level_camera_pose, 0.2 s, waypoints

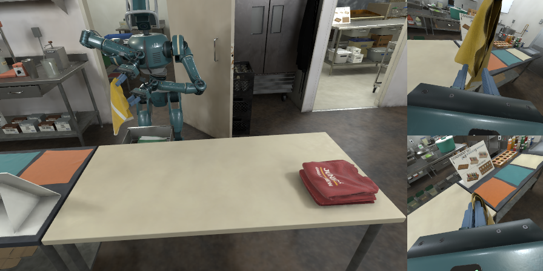R -472 385 1157, -50 44 -75, -83 0 55, 3. L -449 515 1195, -54 21 -82, -83 0 55, 32. Base. Camera 1524, -3 53 85, 100 5 0
R382596539450544425417500555003 L388629549446521418417500555032 B500500500

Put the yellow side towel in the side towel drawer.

R382596539450544425417500555000 L388629548446521418417500555027
